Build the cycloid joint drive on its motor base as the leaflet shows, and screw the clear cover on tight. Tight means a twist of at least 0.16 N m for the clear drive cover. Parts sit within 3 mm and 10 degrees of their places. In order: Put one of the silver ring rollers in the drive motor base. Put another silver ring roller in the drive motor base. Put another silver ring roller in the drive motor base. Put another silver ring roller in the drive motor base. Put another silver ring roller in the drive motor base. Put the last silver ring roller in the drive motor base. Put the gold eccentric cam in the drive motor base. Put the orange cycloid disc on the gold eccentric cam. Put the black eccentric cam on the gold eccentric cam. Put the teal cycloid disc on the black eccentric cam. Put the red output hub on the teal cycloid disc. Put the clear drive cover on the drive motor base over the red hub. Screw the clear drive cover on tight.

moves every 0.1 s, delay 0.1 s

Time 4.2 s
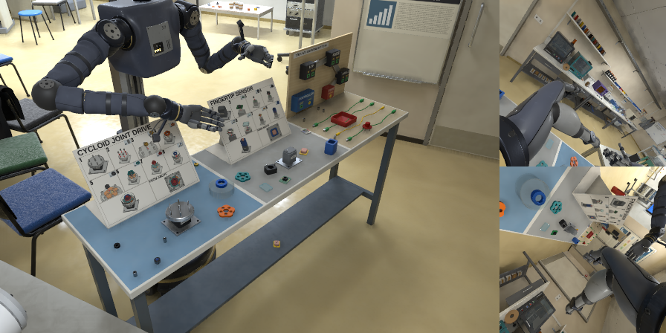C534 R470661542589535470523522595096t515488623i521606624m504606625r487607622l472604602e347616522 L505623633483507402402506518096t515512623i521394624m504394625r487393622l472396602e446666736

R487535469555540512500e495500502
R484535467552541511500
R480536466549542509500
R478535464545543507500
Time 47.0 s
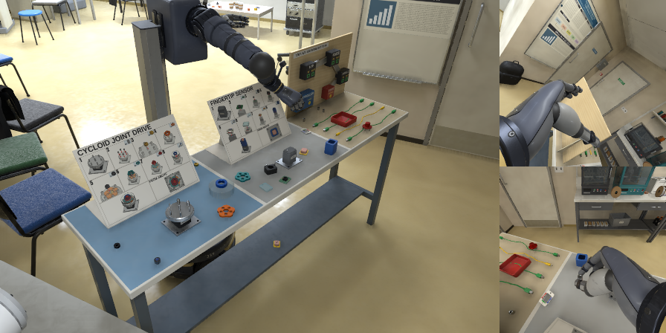C534 R557688658540581543573500432001t515536625i516559626m506544569r490540562l479540556e510615586 L489623781579507440439505421096t515512623i521394624m504394625r487393622l472396602e368665775

R499500498 B492500450
B490501443
R499500499500501500500 B489501435
L499500499 B488501428
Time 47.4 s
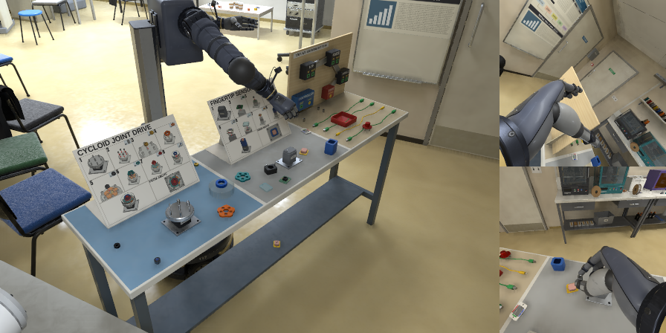C534 R546688631547581535559500419001t515536625i516559626m506544569r490540562l479540556e486614567 L501623764568507427426505433096t515512623i521394624m504394625r487393622l472396602e383665780

B488501423
B487501419
B486501417
B486501415
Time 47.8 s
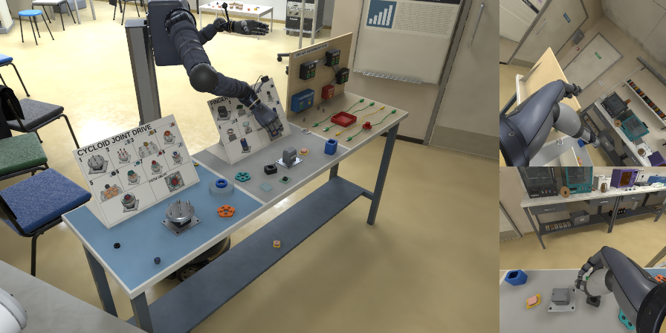C534 R529688603553581525542500409001t515536625i516559626m506544569r490540562l479540556e462614555 L511623743552507415414506449096t515512623i521394624m504394625r487393622l472396602e396665782

R499499500 L499499500 B486501414
B486501415
B486501417
B487501420
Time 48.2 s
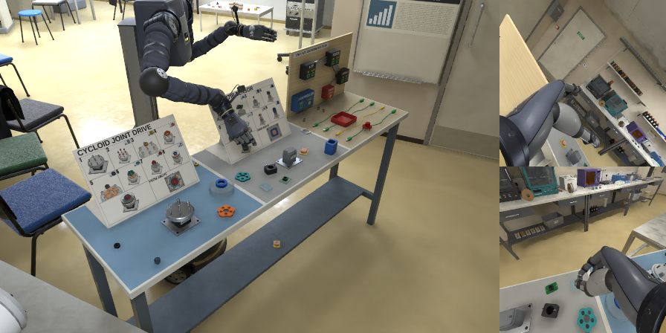C534 R496688572558581510516500401001t515536625i516559626m506544569r490540562l479540556e413614543 L517623711526507404404506474096t515512623i521394624m504394625r487393622l472396602e419666779

B487501425
B488501431
B489501436
B491501443
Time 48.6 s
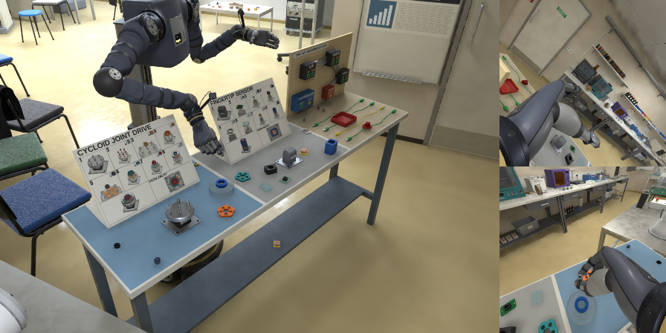C534 R466688555559581497495500400001t515536625i516559626m506544569r490540562l479540556e380614544 L516623687506507400400506495096t515512623i521394624m504394625r487393622l472396602e434666774

R501500500 L500501501 B492501452
R502500500 L501501501 B493500462
R502500501 L501500502 B494500471
B496500480
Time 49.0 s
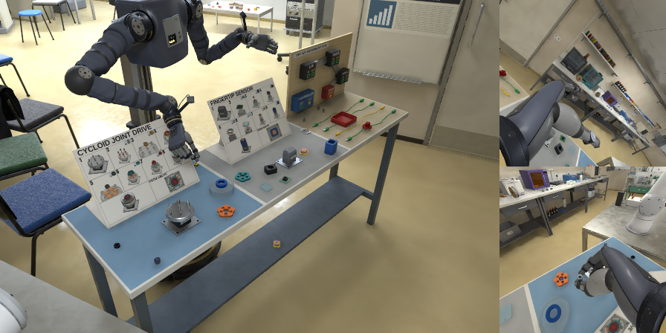C534 R449688549558581491484500401001t515536625i516559626m506544569r490540562l479540556e363614547 L513623674495507400400506506096t515512623i521394624m504394625r487393622l472396602e441665770

B498500489
R502500501 L501500501
hold
R501500500
